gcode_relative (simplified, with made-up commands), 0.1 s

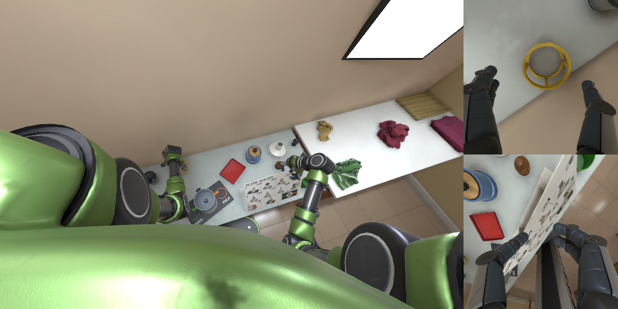R 437 -220 317, 0 0 -100, -42 -91 0, 39, tips 0 -29 145, 12 28 147, -12 28 147. L 412 480 143, -1 1 -100, 28 96 1, 126, tips 0 77 144, 12 -75 146, -12 -75 146. Base. Camera 94 15 1116, 43 10 -90, 22 -97 0

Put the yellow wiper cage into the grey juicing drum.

T1 G91 G1 X0.0 Y0.0 Z0.0 A0.0 B0.0 C0.0 S39.8
T2 G91 G1 X0.6 Y1.9 Z-3.2
